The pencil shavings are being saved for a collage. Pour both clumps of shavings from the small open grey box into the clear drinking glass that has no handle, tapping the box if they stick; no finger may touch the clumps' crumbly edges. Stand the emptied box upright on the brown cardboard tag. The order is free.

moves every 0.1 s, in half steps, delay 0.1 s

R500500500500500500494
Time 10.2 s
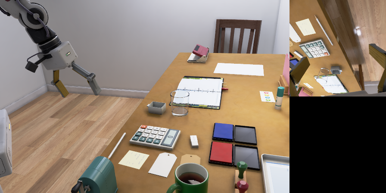C523 R443576443531594513416521549144

R503500502501498498500
R506502506503496499487
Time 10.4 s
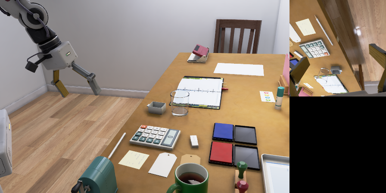C523 R443576443531594513416521549144

R512506515507492497500
R518508527509486494494
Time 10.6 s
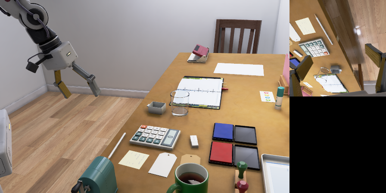C523 R443576444531594514415521548131

R524510533509482489500
R527510535507480486500
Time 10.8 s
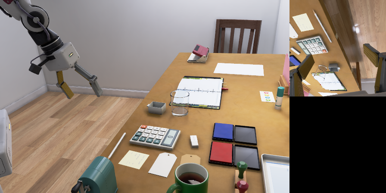C523 R445577446532593518413521545124

R527510535506478484500
R527508535501478484494
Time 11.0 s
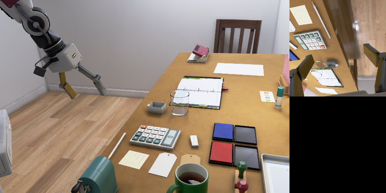C523 R447578449535591522412524541124

R525508531498480484500
R522506529496482485500
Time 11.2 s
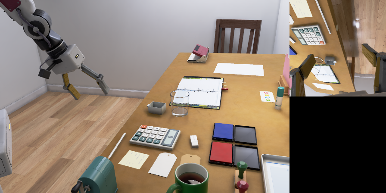C523 R449579452537589524411528535118

R518506527496484485500
R516506527496484485500
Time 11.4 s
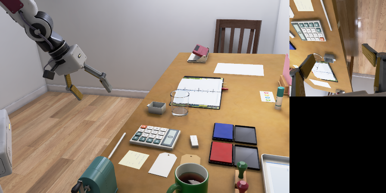C523 R451579454540588525410532530118

R514504529496484485500
R516504527494484487500
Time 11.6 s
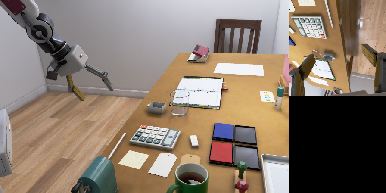C523 R453580456543587526410537525118

R517504526494486487500
R518504527493486486493
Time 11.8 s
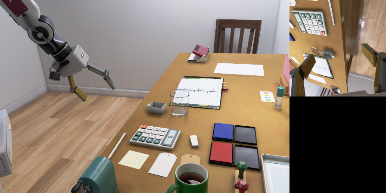C523 R454580458545586526411540521118

R519506529489484483500
R522508532485480483500
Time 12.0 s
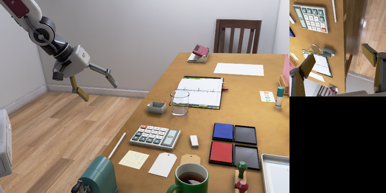C523 R455581460546584527411543517118

R523508534482480481500
R524508535480478479494
